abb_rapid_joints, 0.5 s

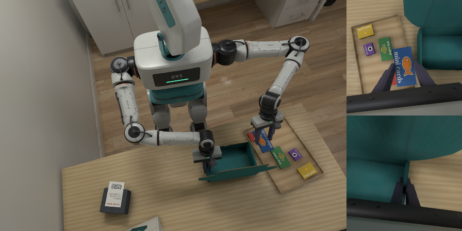R joints 79 -2 -94 80 -119 82 85, 496 83 36, 33 0 -94, 0 -100 0, 9. L joints 92 87 -94 130 -107 77 54, 407 375 121, 33 6 -94, 16 -99 -1, 57. Torso joints 348. Base. Camera 709 -34 1174, -43 -1 -90, 14 99 -7
T_ROB_R: MoveAbsJ [79.2,-1.9,-94.3,79.9,-119.2,82.0,85.0], vmax, fine, tool0;
T_ROB_R: g_MoveTo 8.7;
T_ROB_L: MoveAbsJ [91.8,86.7,-93.7,129.7,-107.3,76.8,54.1], vmax, fine, tool0;
T_ROB_L: g_MoveTo 56.7;
Set_torso [348.1];
Set_base [0.0,0.0,0.0];

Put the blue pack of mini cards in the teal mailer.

T_ROB_R: MoveAbsJ [79.0,-1.7,-94.9,80.5,-120.2,81.6,86.0], vmax, fine, tool0;
T_ROB_R: g_MoveTo 0.4;
T_ROB_L: MoveAbsJ [92.8,64.5,-95.3,122.9,-108.1,77.4,62.3], vmax, fine, tool0;
T_ROB_L: g_MoveTo 47.1;
Set_base [-0.1,-0.1,0.0];
